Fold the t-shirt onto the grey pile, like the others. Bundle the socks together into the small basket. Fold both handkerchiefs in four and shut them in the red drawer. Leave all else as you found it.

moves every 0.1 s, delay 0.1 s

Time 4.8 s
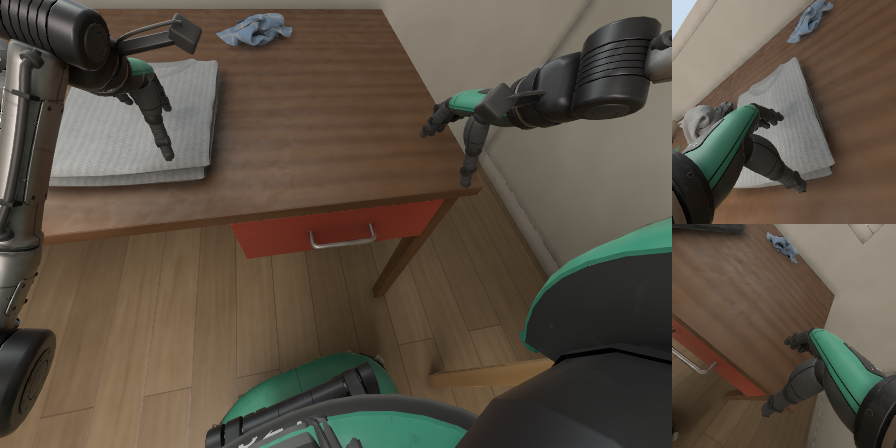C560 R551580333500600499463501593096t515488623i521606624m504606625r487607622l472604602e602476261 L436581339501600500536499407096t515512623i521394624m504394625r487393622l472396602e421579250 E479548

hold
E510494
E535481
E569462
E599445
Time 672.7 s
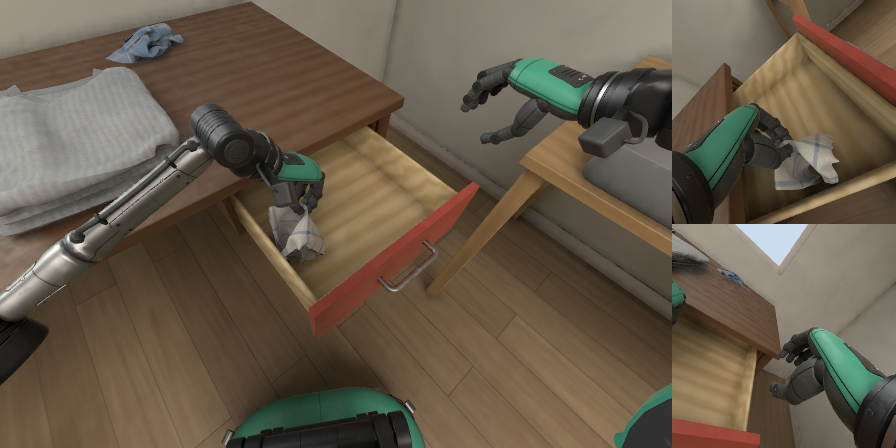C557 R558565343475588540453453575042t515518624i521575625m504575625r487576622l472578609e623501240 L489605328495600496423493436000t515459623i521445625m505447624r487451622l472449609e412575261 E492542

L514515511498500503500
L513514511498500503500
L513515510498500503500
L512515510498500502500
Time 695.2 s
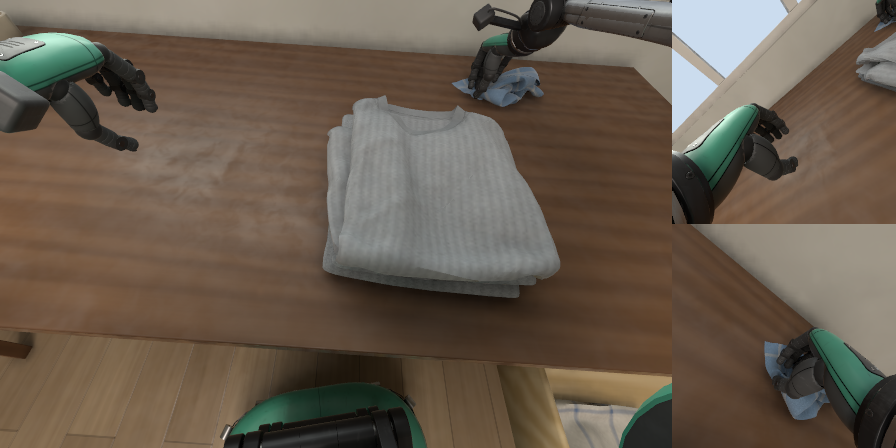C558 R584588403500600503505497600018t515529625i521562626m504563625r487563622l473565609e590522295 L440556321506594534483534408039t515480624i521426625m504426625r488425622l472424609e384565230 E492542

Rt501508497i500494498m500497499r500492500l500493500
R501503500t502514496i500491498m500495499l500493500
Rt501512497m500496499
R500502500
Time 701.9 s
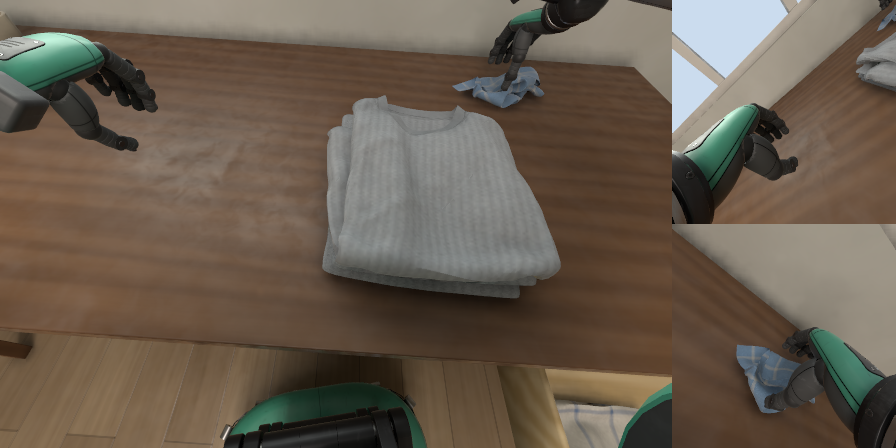C558 R592578402500600504505496600083t515498624i521596625m504596625r487596622l472597606e593519293 L440556321506594533483534407039t515480624i521426625m504426625r488425622l472424609e384564229 E492542

R500512500499500500500
R500516500
R500515500
R500509499
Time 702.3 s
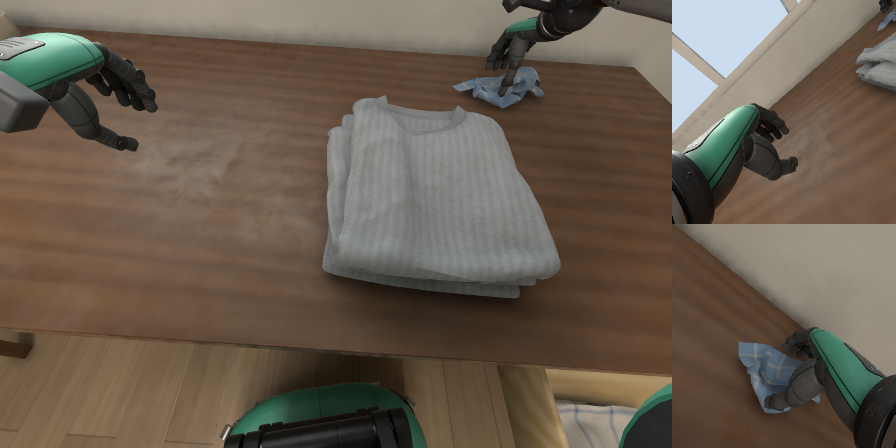C558 R593582402500600503505497600083t515498624i521596625m504596625r487596622l472597606e592522293 L440556321506594533483534407039t515480624i521426625m504426625r488425622l472424609e384564229 E492542

hold
hold
hold
R499500500
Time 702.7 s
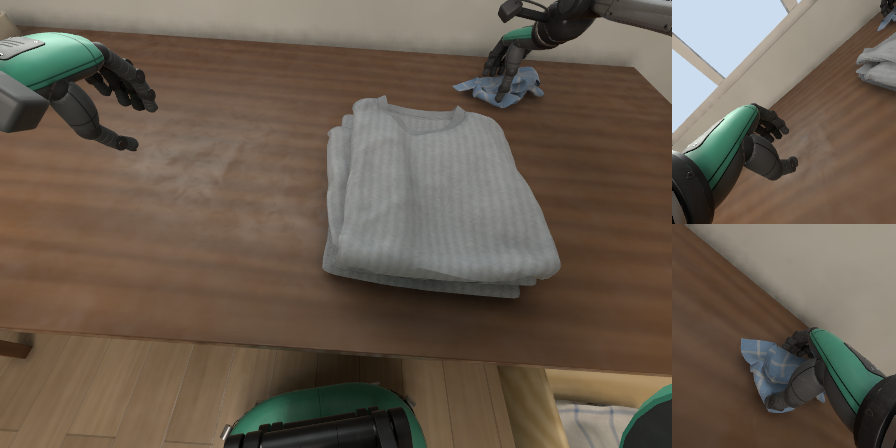C558 R593585402500600503505497600083t515498624i521596625m504596625r487596622l472597606e592522293 L440556321506594534483534408039t515480624i521426625m504426625r488425622l472424609e384564229 E492542

R499502500
R500504500
R500505500
R500505500
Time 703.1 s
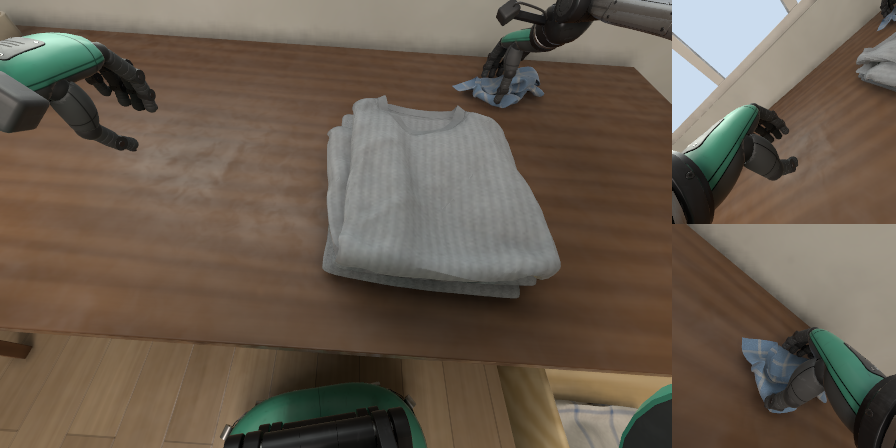C558 R592586402500600503505497600083t515498624i521596625m504596625r487596622l472597606e592523294 L440556321506594533483534407039t515480624i521426625m504426625r488425622l472424609e384564229 E492542

R500505500
R500505500
R500505500
R500505500
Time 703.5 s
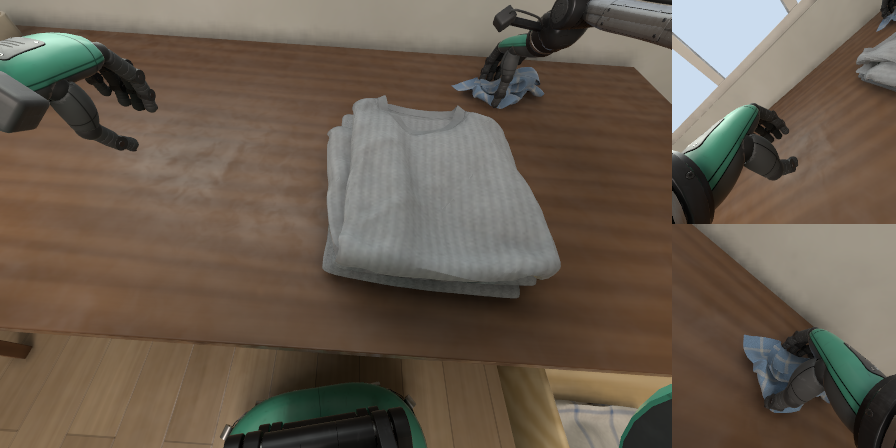C558 R592588402500600503505497600083t514498624i521596625m504596625r487596622l472597606e591524294 L440556321506594533483534407039t515480624i521426625m504426625r488425622l472424609e384564229 E492542

R500499500t501500500
hold
R501500500
hold
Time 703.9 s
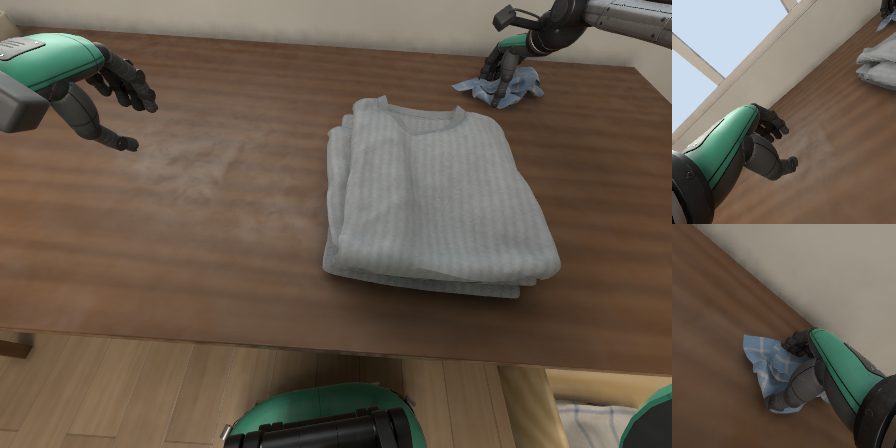C558 R592588402500600503505497600083t515497624i521596625m504596625r487596622l472597606e591524294 L440556321506594533483534407039t515480624i521426625m504426625r488425622l472424609e384564229 E492542

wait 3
R500501500
hold
R500502500
hold
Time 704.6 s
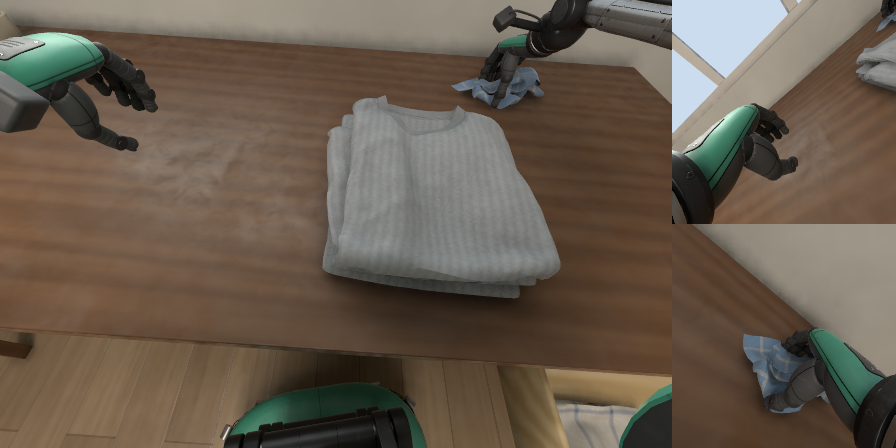C558 R592588402500600503505497600083t515497624i521596625m504596625r487596622l472597606e591524294 L440556321506594534483534408039t515480624i521426625m504426625r488425622l472424609e384564229 E492542

Rt499501500
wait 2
Rt500505500i500496500m500497500r500497500l500497501
R500503500t500510500i500490500m500491500r500492500l500492503
Rt500514500i500487500m500488500r500489500l500491503
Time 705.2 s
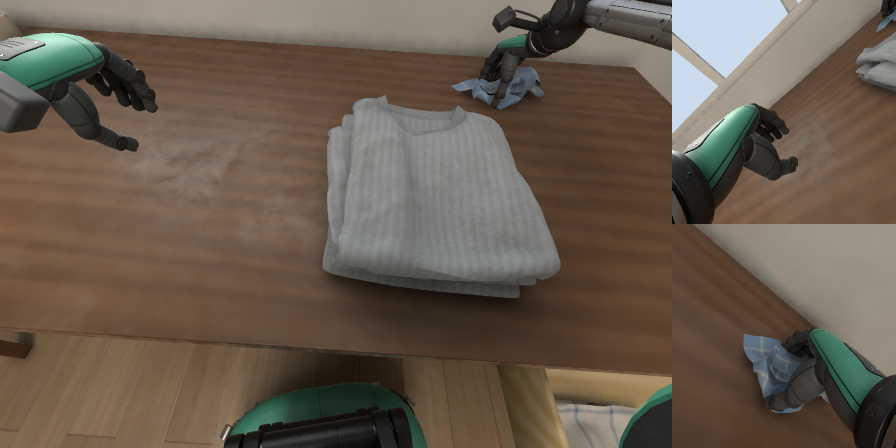C558 R592588402500600503505497600082t515498624i521595625m504596625r487596622l472596607e591525294 L440556321506594534483534407039t515480624i521426625m504426625r488425622l472424609e384565229 E492542

Rt500515501i500488500m500488500r500489500l500490502
R501502501t500514501i500488500m500488500r500488500l500488500
Rt500513500i500488500m500488500r500488500l500489500
Rt500511500i500488500m500488500r500488500l500490500
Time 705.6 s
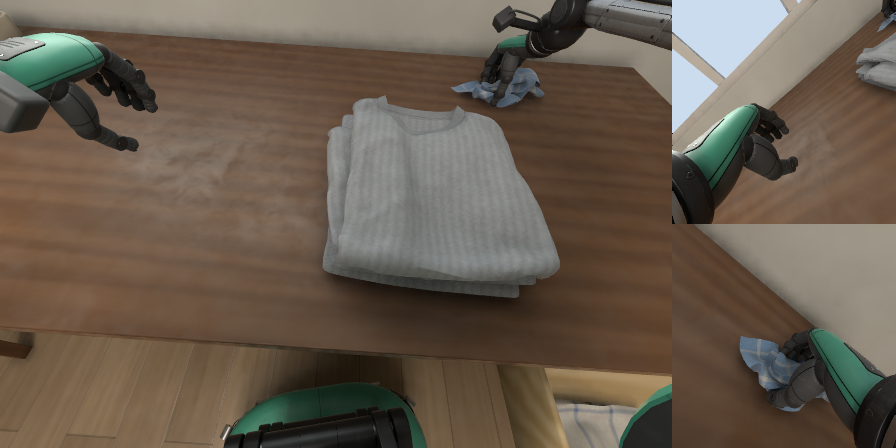C558 R592588402500600502505498600058t515507624i521579625m504581625r487582622l473582610e591525294 L440556321506594534483534408039t515480624i521426625m504426625r488425622l472424609e384565230 E492542

Rt500511500i500490500m500488500r500488500l500489500
Rt500511500i500495500m500495500r500494500l500496500
Rt501512500i500497500m500495500r500495500l500496500
Rt501513500l500498500
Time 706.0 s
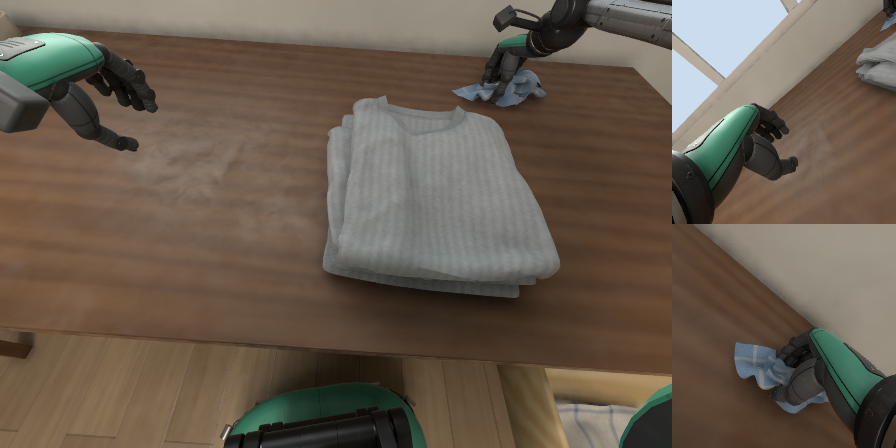C558 R592588402500600503505497600037t514515625i521566625m504567625r487568622l473570609e591525294 L440556321506594534483534408039t515480624i521426625m504426625r488425622l472424609e384565230 E492542

R500503501t501504499i500498499r500495500l500494500
Rt501511498i499492499m500496499r500492500l500491500
Rt501517496i499489498m500494499r500492500l500491500
R500502500t502518496i499490498m500494498
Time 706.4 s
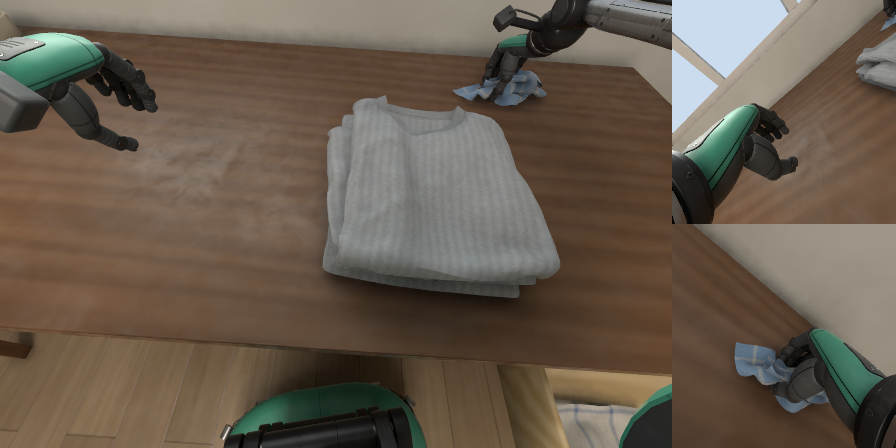C558 R592588402500600503505497600027t515522624i521563625m504564625r487562622l473564610e591524294 L440556321506594534483534408039t515480624i521426625m504426625r488425622l472424609e384565230 E492542

Rt501513497i500493498m500495499r500496499l500496500
Rt500504499r500496500l500497500
R500501500t500499501i500499500l500497500
Rt500497501i500500501r500497500l500497500
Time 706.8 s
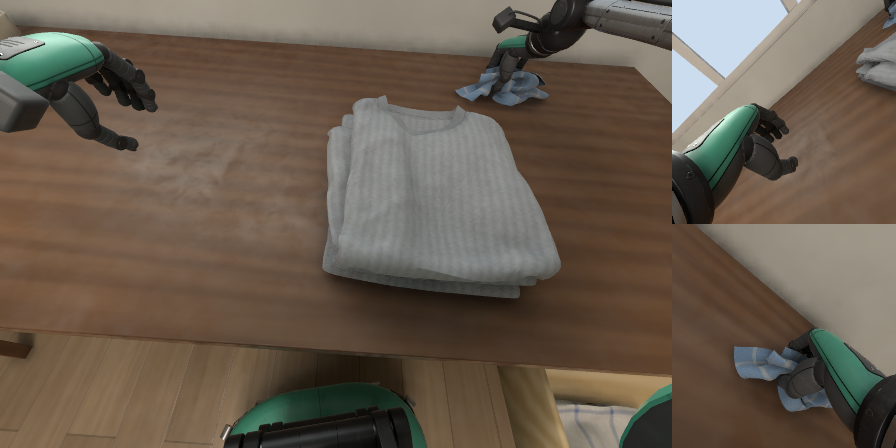C558 R592589402500600503505497600004t516537621i521554623m504558624r487556622l473557610e591524294 L440556321506594533483534407039t515480624i521426625m504426625r488425622l472424609e384564229 E492542

R500502500t499496501m500499500r500497500
Rt499496501m500499501l500498500
R500503500t499496501
Rt499496502i500501501
Rr500499499l500499499
hold
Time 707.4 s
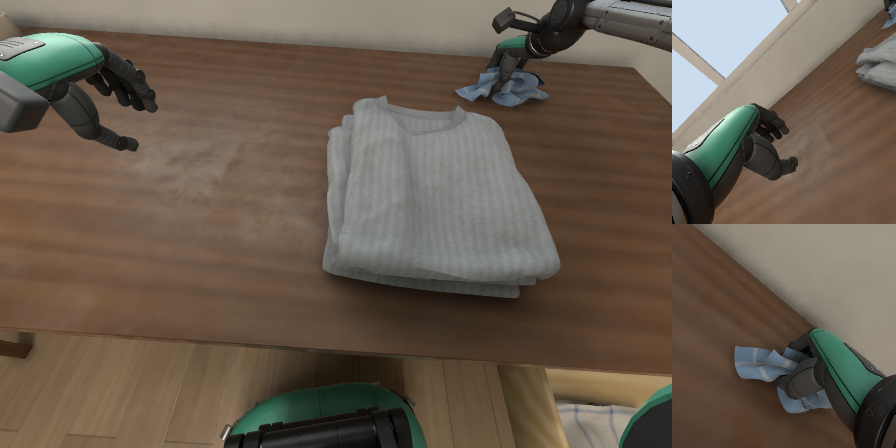C558 R592589403500600503505497600006t516534623i520553624m504556625r487552622l473554610e591525294 L440556321506594534483534408039t515480624i521426625m504426625r488425622l472424609e384565230 E492542

Rm500498500r500498500l500498500
Ri500500501
R500503499r500498500l500498500
Rt500497501
R501503500i501499500m500498500r500498500l500498500
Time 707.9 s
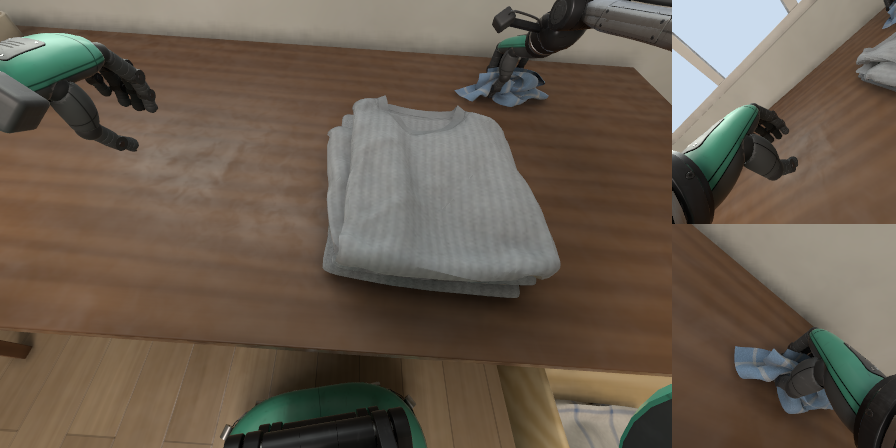C558 R592588403500600503505497600006t515533624i520553625m504555625r487550622l473551609e591525294 L440556321506594534483534408039t515480624i521426625m504426625r488425622l472424609e384565230 E492542

hold
Rt499499500
R500503499
Rr500499500
hold
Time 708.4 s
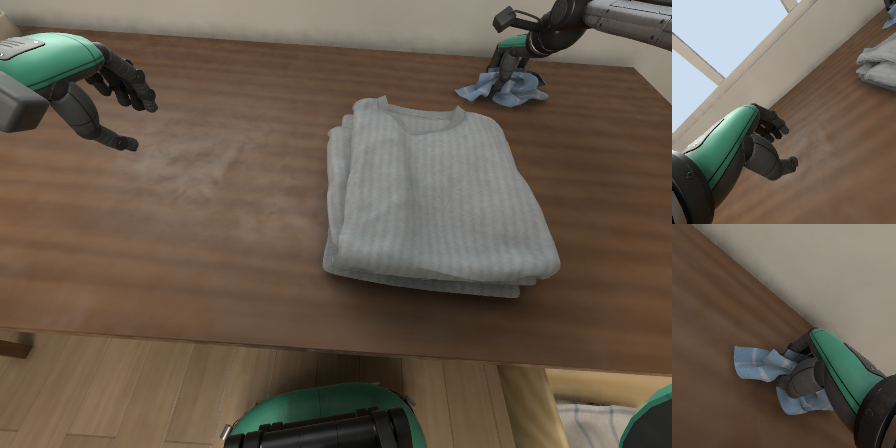C558 R592588403500600503505497600005t516533624i521552625m504554625r487548622l473550609e591525294 L440556321506594534483534408039t515480624i521426625m504426625r488425622l472424609e384565230 E492542

hold
R500500500t500501500i500499500m500499500
Rt500506499i499496499m500497499
Rt501513496i499493497m501496498
R500500499t501517495i499492497m501495498l500499500
Ri499492497
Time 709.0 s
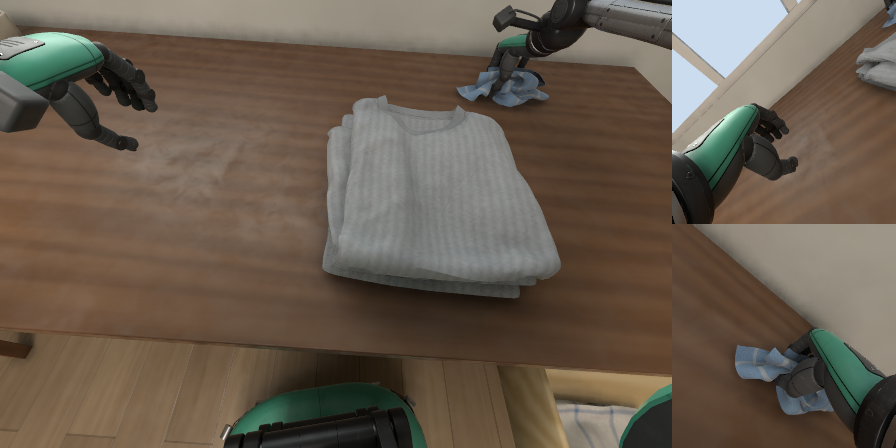C558 R592588402500600503505497600002t516534623i521551625m504552625r487548622l473550609e591524294 L440556321506594533483534407039t515480624i521426625m504426625r488425622l472424609e384564229 E492542

Rm500495498
Rt501515495i499490496m500495498
Rm500495498
Rt501516495
hold
Rm500495498
Ri500489496
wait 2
Rt501517494i499489496m501494498
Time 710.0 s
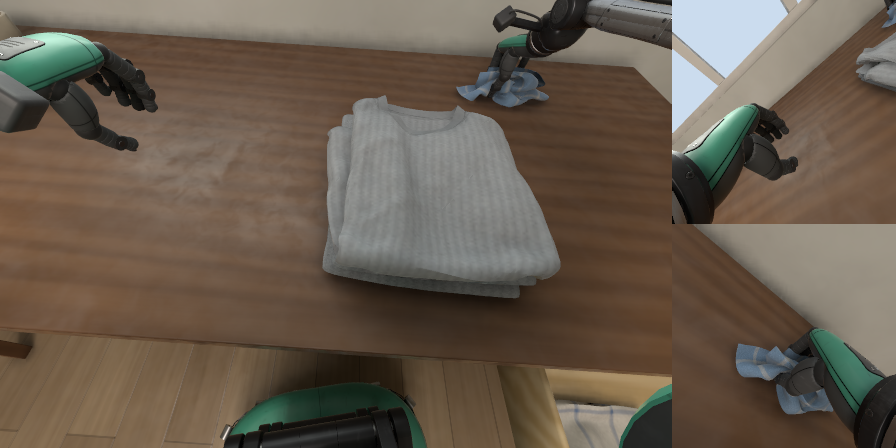C558 R592588402500600503505497600001t516535624i521551626m503551625r487547622l473549609e591524294 L440556321506594534483534407039t515480624i521426625m504426625r488425622l472424609e384564229 E492542

hold
hold
R500496499t501518494i499488495
R500491499501500500500
R500485498502500500500
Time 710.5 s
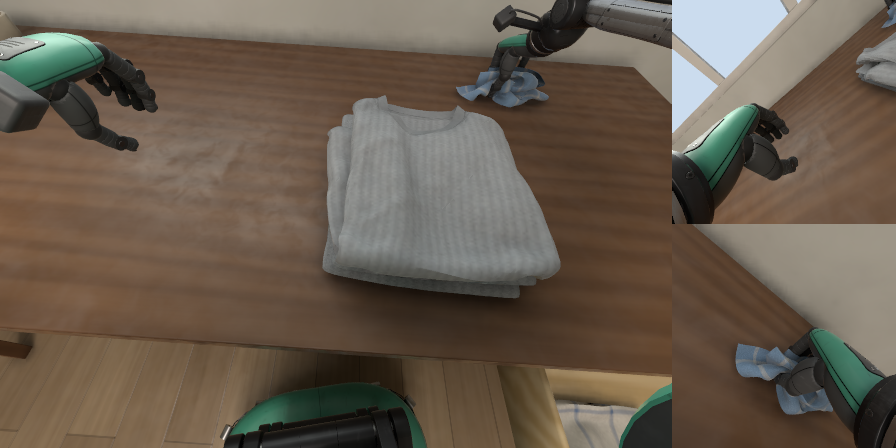C558 R592588402500600503505497600001t516535624i521551626m504550626r487547622l473549609e591524294 L440556321506594533483534407039t515480624i521426625m504426625r488425622l472424609e384564229 E492542

R500480497502500500500
R501478496502500500500
R500479496
R500480496501500500500
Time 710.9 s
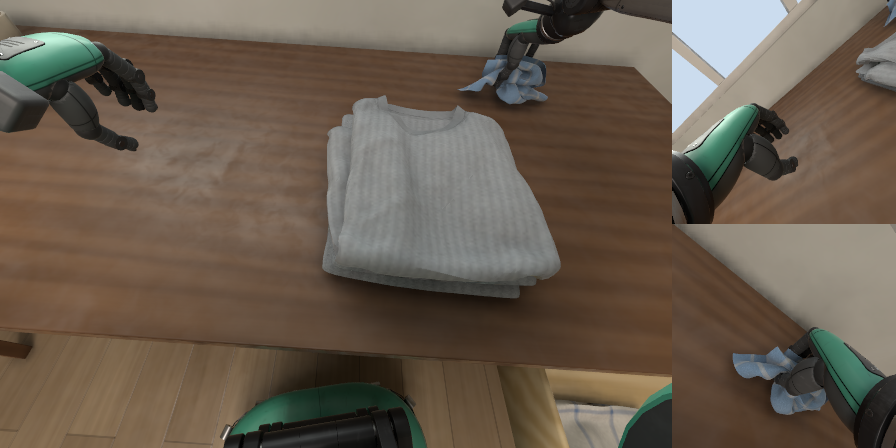C558 R592580401500600506505494600001t516535624i521551626m504550626r487547622l473549609e595519291 L440556321506594534483534408039t515480624i521426625m504426625r488425622l472424609e384564229 E492542

R499480496502500500500
R500482497
R500487498
R500494499
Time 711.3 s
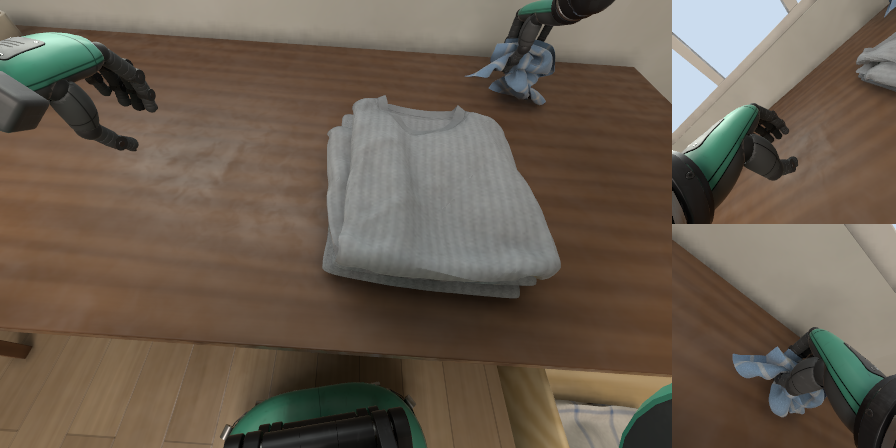C558 R592572400501600508505492600001t516535624i521551626m504550626r487547622l473549609e598515288 L440556321506594534483534407039t515480624i521426625m504426625r488425622l472424609e384564229 E492542

R500498500
hold
hold
hold
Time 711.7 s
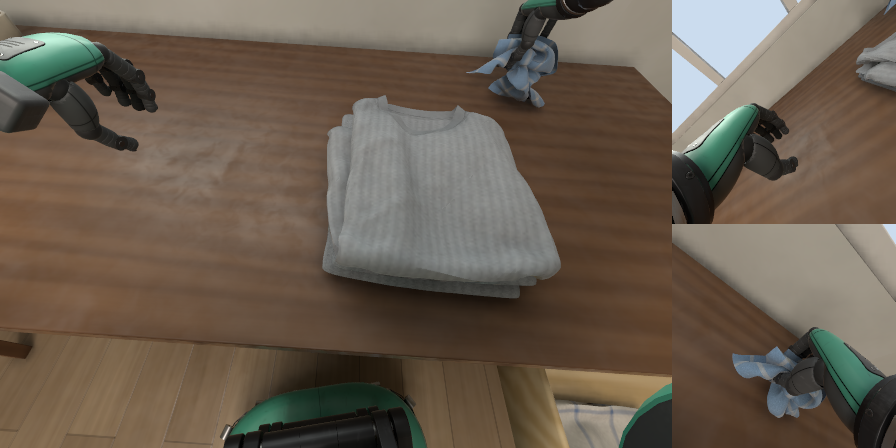C558 R592571400500600508505492600001t516535624i521551626m504550626r487547622l473549609e598514288 L440556321506594533483534407039t515480624i521426625m504426625r488425622l472424609e384564229 E492542

hold
hold
hold
hold
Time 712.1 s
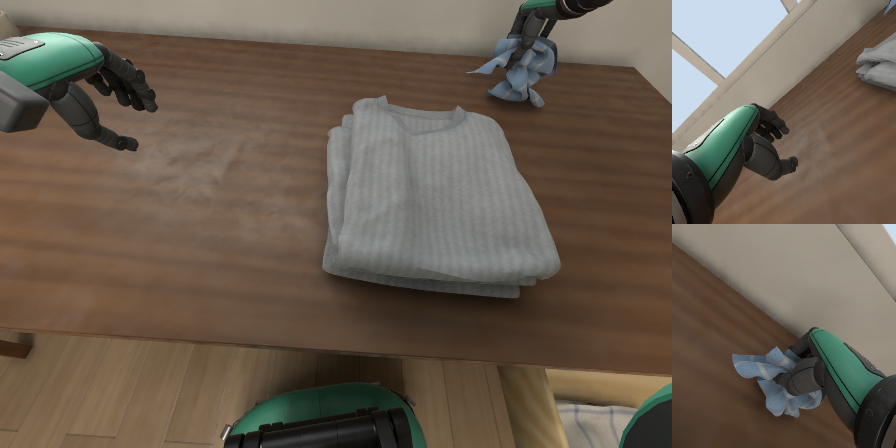C558 R592571400500600508505492600001t516535624i521551626m504550626r487547622l473549609e598514288 L440556321506594533483534407039t515480624i521426625m504426625r488425622l472424609e384564229 E492542

hold
hold
R500498499501500500500
R500492498502500500500
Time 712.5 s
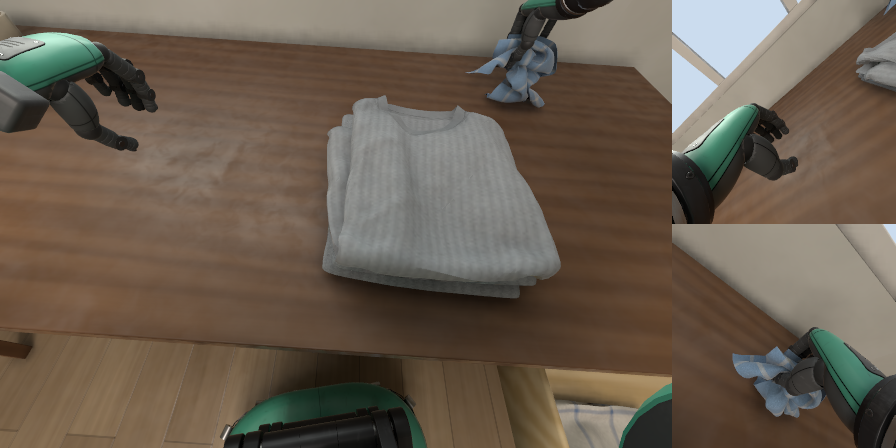C558 R592571400500600508505492600001t516535624i521551626m504550626r487547622l473549609e598514288 L440556321506594533483534407039t515480624i521426625m504426625r488425622l472424609e384564229 E492542

R500485495503500500500
R499477492504500500500
R497471489506500500500
R496469487506500499500
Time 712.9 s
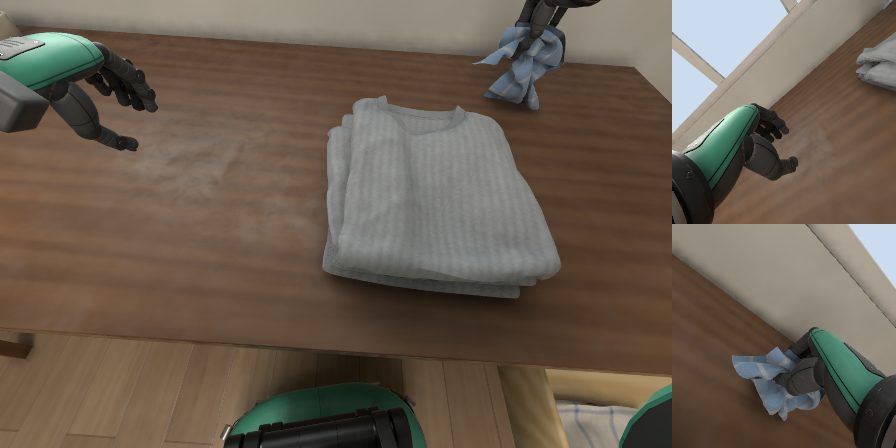C558 R592563398500599514505486599001t516535624i521551626m504550626r487547622l473549609e601511284 L440556321506594533483534407039t515480624i521426625m504426625r488425622l472424609e384564229 E492542

R495471485506500499500m500494497
R494473484507498500500
R493475483508495501500
R491477481508494500500m501494497
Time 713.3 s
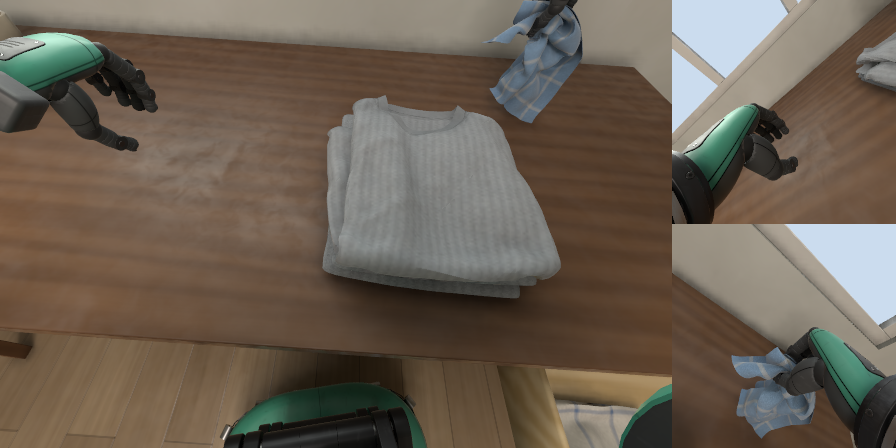C558 R589551392500597524503476597001t516535624i521551626m503550626r487547622l473549609e609506275 L440556321506594533483534407039t515480624i521426625m504426625r488425622l472424609e384564229 E492542

R487478480508493500500
R484479478509493501500
R484482477509493501500
R486486481507494500500
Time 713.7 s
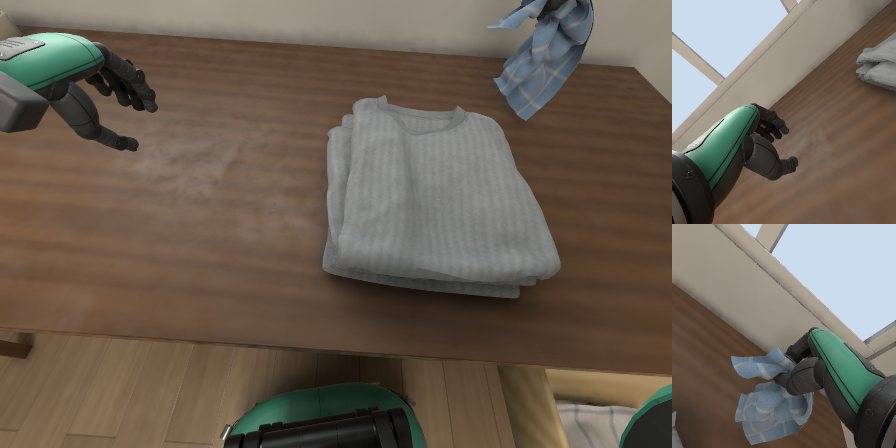C558 R583541383497593537494463593001t516535624i521551626m504550626r487547622l473549609e617508265 L440556321506594533483534407039t515480624i521426625m504426625r488425622l472424609e384564229 E492542

R489491486504496500500
R494496493502498500500
R498499498
hold
